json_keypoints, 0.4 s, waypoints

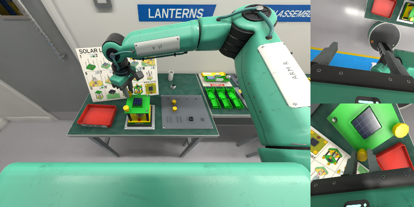R 477 129 150, 0 0 -100, -89 45 0, 23. L 306 467 565, 0 0 -100, 0 -100 0, 110. Base. Head 0 52. Camera 129 2 514, 62 0 -79, 0 -100 0
{"right": {"points": [476.7, 129.1, 269.9, 496.3, 119.0, 150.0, 457.8, 138.5, 149.9]}, "left": {"points": [306.6, 467.4, 685.4, 306.5, 402.2, 565.5, 306.4, 532.2, 565.3]}, "base": [0.0, 0.0, 0.000], "head": [0.001, 0.906]}

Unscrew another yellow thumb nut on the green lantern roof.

{"right": {"points": [476.7, 129.0, 270.0, 485.9, 133.5, 150.0, 468.3, 123.6, 150.0]}, "left": {"points": [306.7, 467.3, 685.3, 306.7, 402.2, 565.3, 306.6, 532.2, 565.2]}, "base": [0.0, 0.1, 0.001]}
